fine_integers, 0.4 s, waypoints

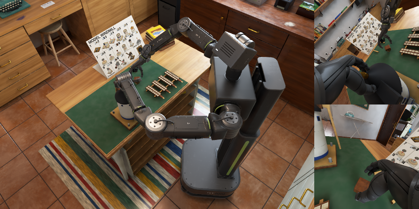R 571 -344 82, -5 42 -91, 99 12 0, 58, tips 13 4 105, 20 74 105, 5 74 105, -8 34 55, -18 33 50. L 584 -71 252, 0 0 -100, -53 85 0, 41, tips 12 -12 105, 20 -65 105, 5 -67 105, -8 -35 53, -18 -33 47. Base. Camera 291 758 1226, 8 -60 -80, -100 -9 -3
57096,-34359,8166,-18527,-20821,-4109,5755,1255,415,10461,2038,7413,10540,510,7447,10539,-819,3372,5521,-1768,3255,4976,58448,-7089,25181,-8594,30181,-64,4107,1227,-1231,10459,1988,-6496,10533,498,-6698,10517,-828,-3451,5267,-1751,-3305,4749,0,0,0

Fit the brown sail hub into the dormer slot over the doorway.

57405,-34392,6278,-18521,-20817,-4108,5185,1255,765,10461,2038,7013,10539,510,7047,10539,-832,3395,5473,-1795,3306,4924,58440,-7034,24472,-8581,30218,-20,2608,1333,-2133,10416,1967,-6067,10514,504,-6099,10411,-836,-3467,5253,-1721,-3303,4737,0,0,-1
